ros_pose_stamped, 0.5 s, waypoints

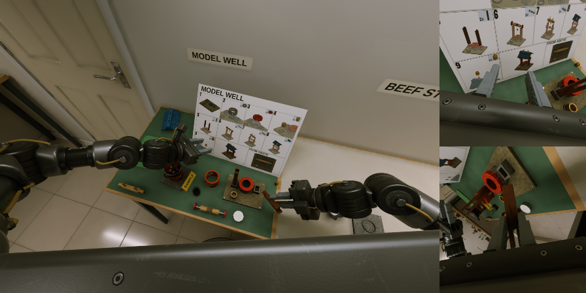R 291 -197 121, 22 68 -69, -64 -43 -63, 19. L 510 36 141, 50 -66 -56, -81 -59 -2, 46. Base. Camera 121 -4 709, 56 -3 -83, -5 -100 0
right_pose: {position: {x: 0.2913, y: -0.1969, z: 0.1212}, orientation: {x: -0.845, y: 0.364, z: 0.035, w: 0.390}}
right_gripper: {position: 0.0190}
left_pose: {position: {x: 0.5099, y: 0.0364, z: 0.1410}, orientation: {x: 0.785, y: -0.405, z: 0.422, w: 0.206}}
left_gripper: {position: 0.0456}
base: {forward: 0.0000, left: 0.0000, turn_left: 0.000}

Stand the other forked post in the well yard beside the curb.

right_pose: {position: {x: 0.3288, y: -0.1862, z: 0.1288}, orientation: {x: -0.696, y: 0.606, z: 0.147, w: 0.357}}
right_gripper: {position: 0.0000}
left_pose: {position: {x: 0.5095, y: 0.0366, z: 0.1412}, orientation: {x: 0.785, y: -0.405, z: 0.422, w: 0.206}}
base: {forward: 0.0001, left: 0.0000, turn_left: 0.000}
